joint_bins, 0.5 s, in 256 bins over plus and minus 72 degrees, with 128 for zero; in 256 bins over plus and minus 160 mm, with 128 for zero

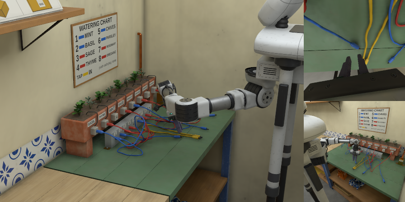R joints -55 87 94 114 -105 -95 107, 616 -32 56, -34 -8 -94, 24 -97 -1, 21. Torso joints 603. Base. Camera -127 1947 928, 39 -86 -33, -91 -41 1

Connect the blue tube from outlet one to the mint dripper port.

125 128 129 132 135 135 107 48 128 128 128 128
